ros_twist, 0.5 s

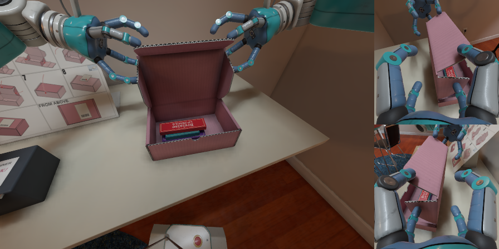R 509 -102 218, -36 88 -32, 77 8 -64, 87, tips 0 -52 123, 46 0 123, 0 48 123, -51 0 123. L 466 93 220, 7 -94 -33, -73 -27 62, 88, tips 0 51 124, 48 0 123, 0 -50 124, -54 0 123. Base. Head 2 46. Camera 167 -29 311, 69 5 -72, 4 -100 -3

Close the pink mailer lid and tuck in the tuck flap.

right_twist: {linear: {x: -0.029, y: -0.003, z: -0.024}, angular: {x: 0.03, y: -0.09, z: 0.01}}
right_gripper: {position: 0.062}
right_thumb: {thumb_x: 0.000, thumb_y: 0.025, thumb_z: -0.002}
right_index: {index_x: -0.036, index_y: 0.000, index_z: -0.007}
right_middle: {middle_x: 0.000, middle_y: -0.034, middle_z: -0.007}
right_ring: {ring_x: 0.032, ring_y: 0.000, ring_z: -0.008}
left_twist: {linear: {x: -0.028, y: -0.009, z: -0.026}, angular: {x: 0.02, y: -0.09, z: 0.01}}
left_gripper: {position: 0.066}
left_thumb: {thumb_x: 0.000, thumb_y: -0.020, thumb_z: -0.001}
left_index: {index_x: -0.018, index_y: 0.000, index_z: -0.003}
left_middle: {middle_x: 0.000, middle_y: 0.023, middle_z: -0.003}
left_ring: {ring_x: 0.024, ring_y: 0.000, ring_z: -0.003}
cmd_vel: {linear: {x: 0.000, y: 0.000}, angular: {z: 0.000}}
head: {pan: 0.00, tilt: 0.00}
